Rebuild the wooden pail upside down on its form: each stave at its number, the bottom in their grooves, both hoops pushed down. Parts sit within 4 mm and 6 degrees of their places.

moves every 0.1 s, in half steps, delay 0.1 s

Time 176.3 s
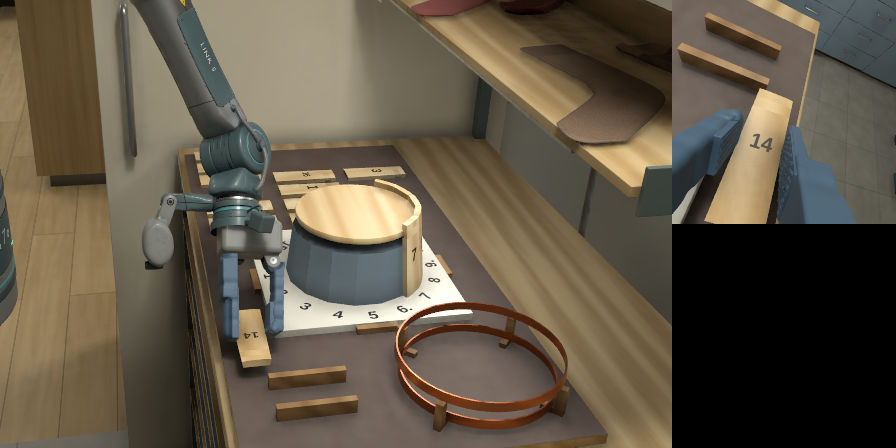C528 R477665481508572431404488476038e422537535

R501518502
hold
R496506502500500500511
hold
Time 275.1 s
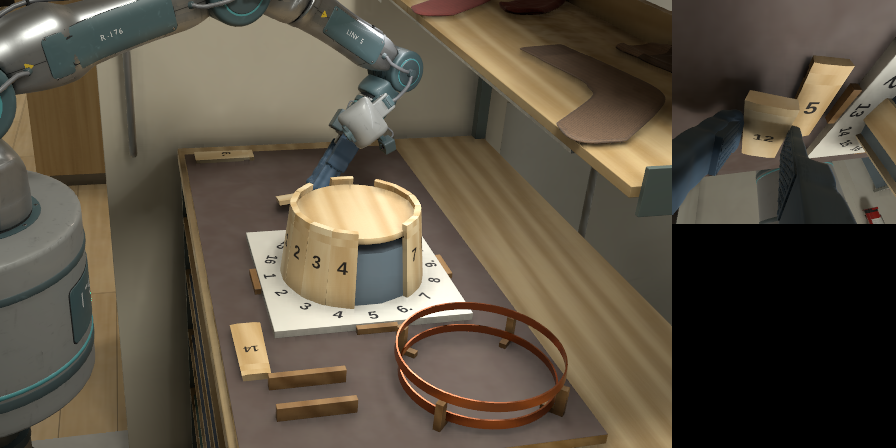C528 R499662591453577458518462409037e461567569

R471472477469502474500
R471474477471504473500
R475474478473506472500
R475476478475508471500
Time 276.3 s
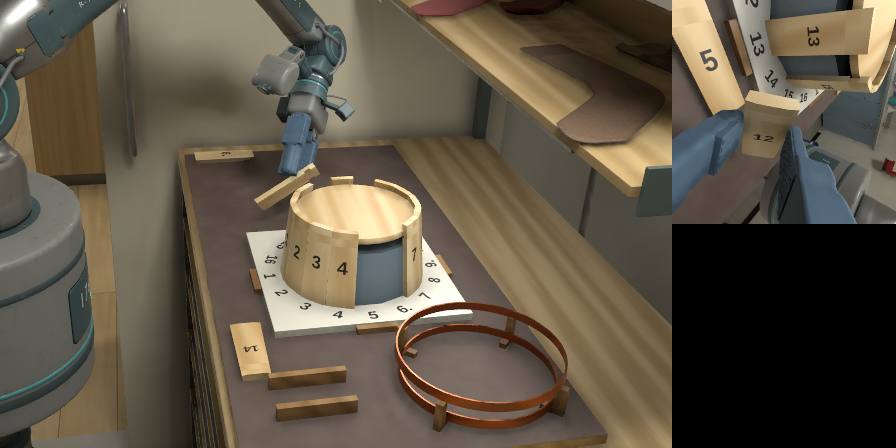C528 R488650580485564425466425443037e446548576

R499488483487520469500
R502488484487520469500
R506490484489522470500
R508490484489522470500
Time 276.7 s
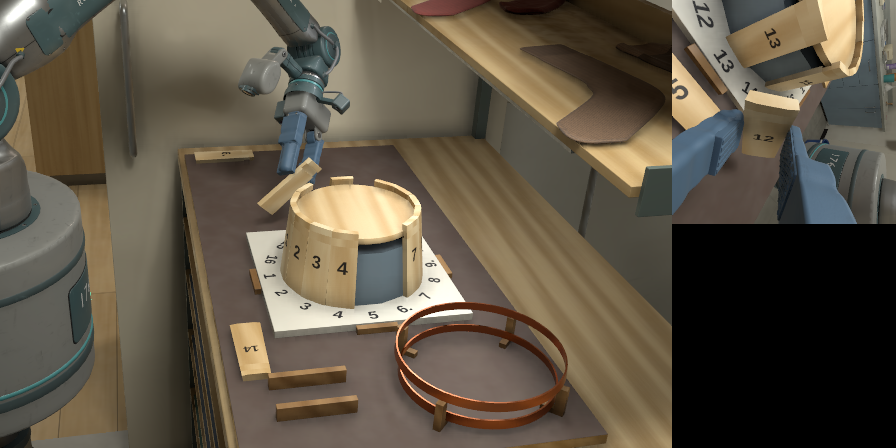C528 R488648577488560421443431456037e445547576

R511492485489524470500
R512494488489524470500
R515496489491524469500
R520494490493524468500
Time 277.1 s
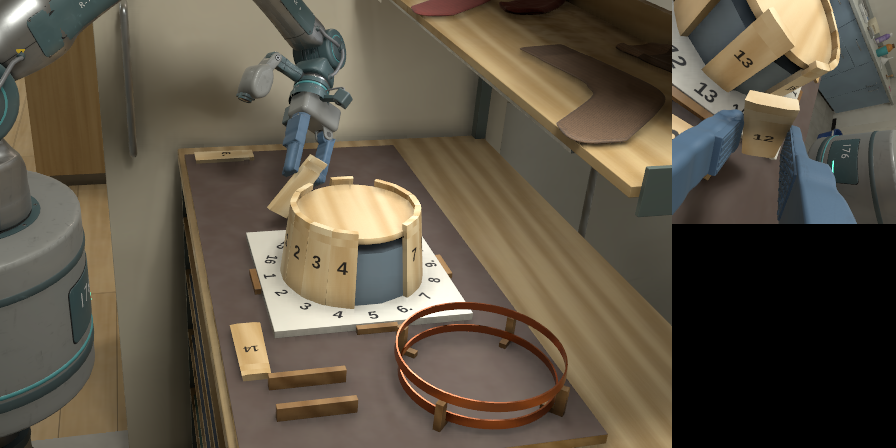C528 R490647574487557419423443473037e447549575

R522494491494524470500
R527496491494524470500
R529500492494524470500
R532500493497524471500
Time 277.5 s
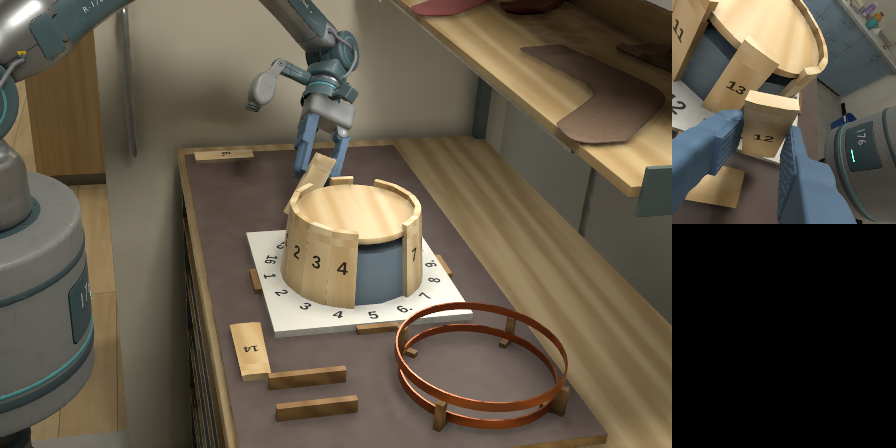C528 R495646573484556418409460490037e450552574

R536500493497526471500
R542502496498526470500
R547504498498526470500
R551506498500526470500
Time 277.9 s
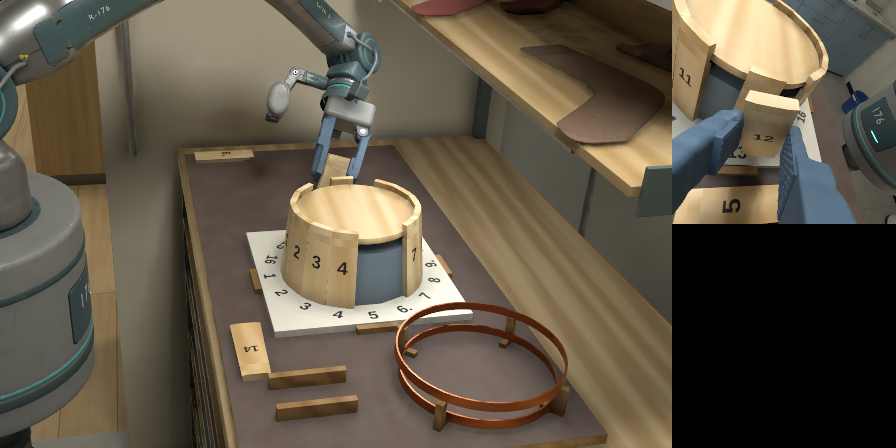C528 R503647572481557420403479508037e454557572

R554506499501524471500
R547508498503520477500
R535508496502514484500
R518504497502506490500
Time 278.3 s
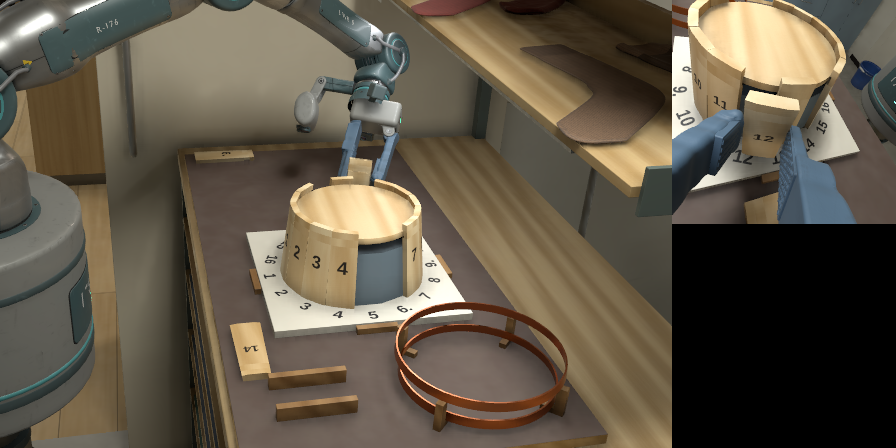C528 R513649572479561424403498525037e460565570

hold
hold
R497496497500500500500
hold
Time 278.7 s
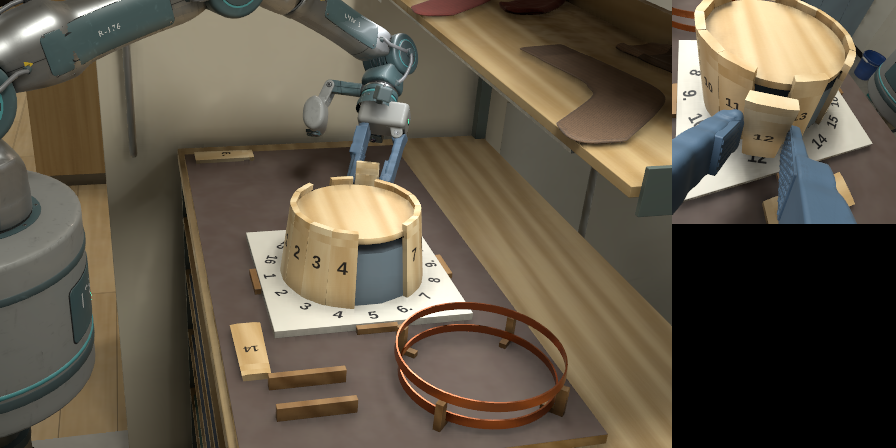C528 R516650572479563425404502528037e461566569

R497500488
R490506472499502498500
R490508465
R492506471501500497500
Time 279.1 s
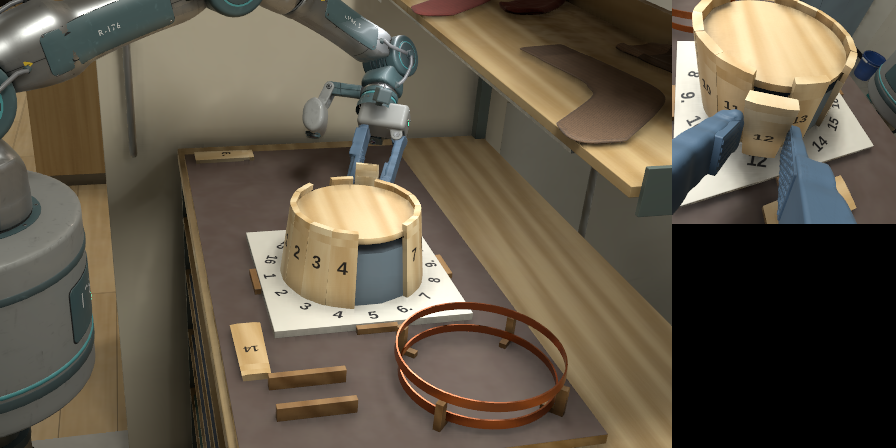C528 R515650570479563425404502529037e461565568

R496502484
R497502493
R497502497500500500510
R498500496500500500508
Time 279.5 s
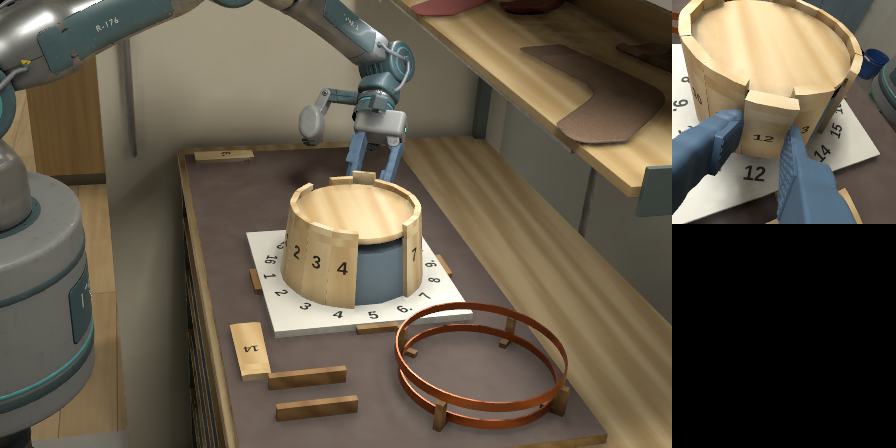C528 R515652566480563425404503529037e461562567

hold
hold
R497498499
R496498502
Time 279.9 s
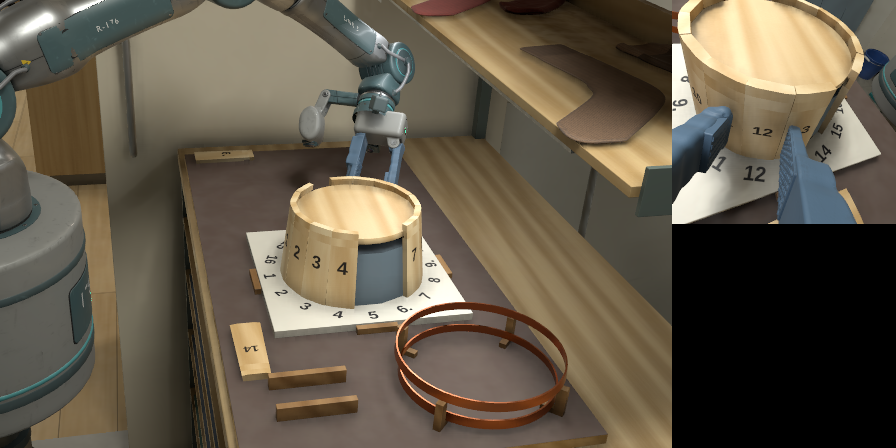C528 R515652566480563425404503529047e461562567

R494498502
hold
hold
hold
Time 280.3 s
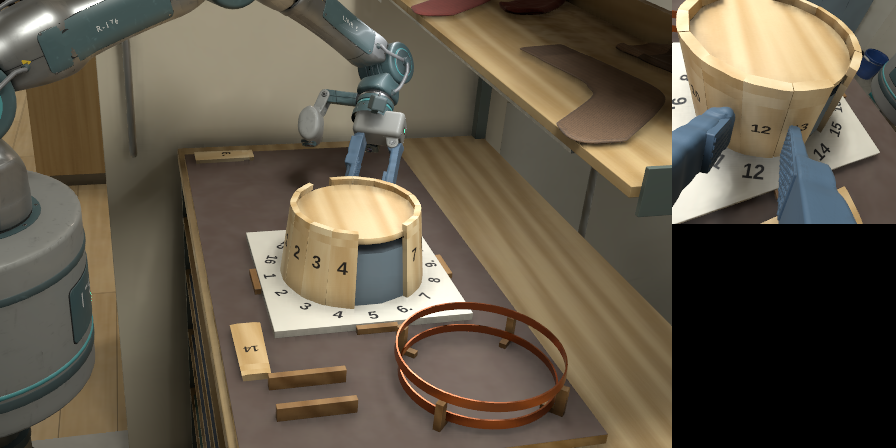C528 R514652567480563425404503529045e461562567

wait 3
R500492511
R497490525500502500497
R471498534502512499500
R439510534504522498500
R415518531506530498500
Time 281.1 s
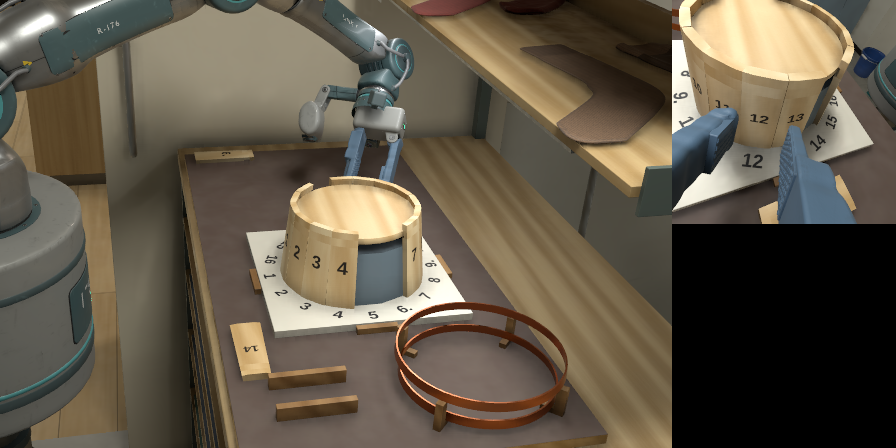C528 R513652571477563426405503531042e460564569

R411520531506536500500
R417520530504540500500
R430518529504540500500
R442514527504540500500
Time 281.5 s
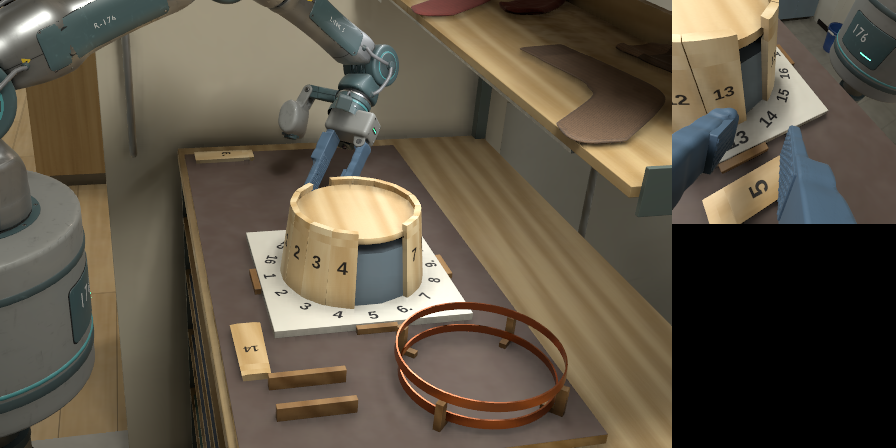C528 R496656578462566435415502552042e458561570

R454510524504540500500
R468508522504540500500
R481506521504538500500
R495506519506538500500
